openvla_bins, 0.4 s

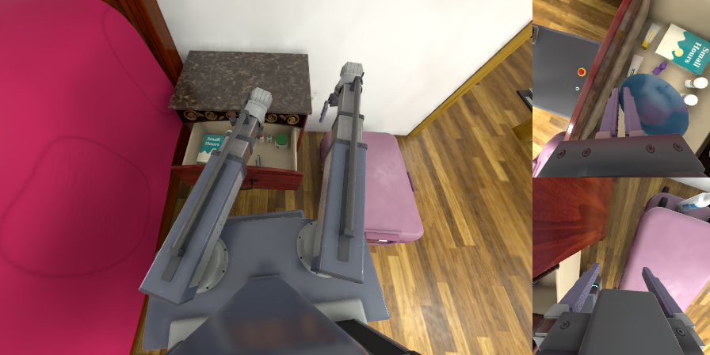R 310 -280 884, 0 43 90, 99 -9 4, 80. L -89 -117 788, -30 59 75, -46 -77 43, 8. Camera 880, 0 -43 -90

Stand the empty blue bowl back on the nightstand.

128 128 128 128 128 128 255 101 118 105 133 79 163 0
